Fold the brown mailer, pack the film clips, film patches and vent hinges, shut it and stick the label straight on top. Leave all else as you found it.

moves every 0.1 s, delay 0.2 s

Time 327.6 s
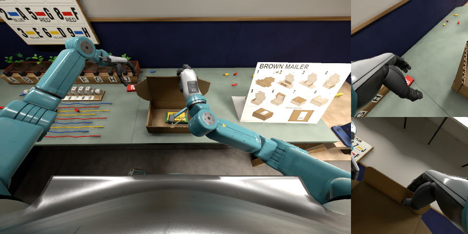C557 R506576347476549584500413550025t515525624i521565625m504565626e586594275 L442599374526596487468496405072t515497624i521410625m504410625e402568290 E500557

Rt501482500i500516500m500518500
Rt501482500i500517500m500518500
Rt500482499i500516500m500518499
Rt500485498i500513500m500517499
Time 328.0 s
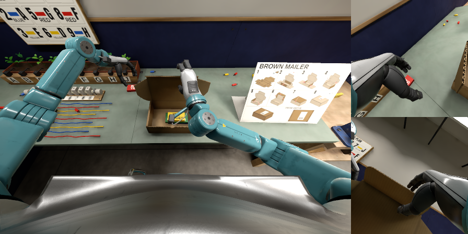C557 R506576347476549584500413550065t515505625i521586625m504585626e586594275 L442599374526596487468496405072t515497624i521410625m504410625e402567290 E500557

Ri500509500m500512500
Ri500507499
Rt500499500
hold
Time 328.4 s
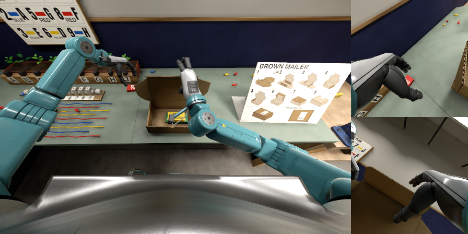C557 R506576347476549584500413550096t515488623i521604625m504606625e586594275 L442599374526596487468496405072t515497624i521410625m504410625e402567290 E500557

hold
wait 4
R500499499 L500500501
R500494495498500500500
R500489491496500500500 L501500501
